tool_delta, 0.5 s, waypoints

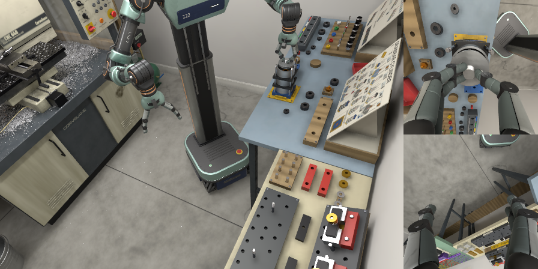R -280 768 779, 7 99 -10, 91 -2 42, 126, tips 0 -75 146, 12 74 147, -12 74 147. L 295 816 1170, 0 100 0, -87 0 49, 12, tips 0 14 145, 12 -14 146, -12 -15 146. Base. Camera 1866, -11 74 66, 99 15 0

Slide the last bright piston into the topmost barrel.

R500500500 L499501520500500500488t500485493i500511496m500512495 B500500500
